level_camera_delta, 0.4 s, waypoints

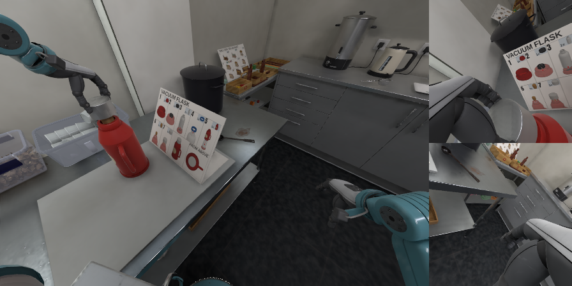R 347 451 202, 0 100 0, 25 0 97, 96, tips 15 -12 123, 21 106 124, 4 106 125. L -377 226 433, 0 100 0, -7 0 -100, 67, tips 15 -7 125, 22 -89 125, 4 -89 125. Base. Head 14 43. Camera 574, 0 68 73, 100 0 0

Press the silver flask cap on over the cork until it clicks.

R500500500 L501526499500500500486t504451487i499533495m501520497 B500500500
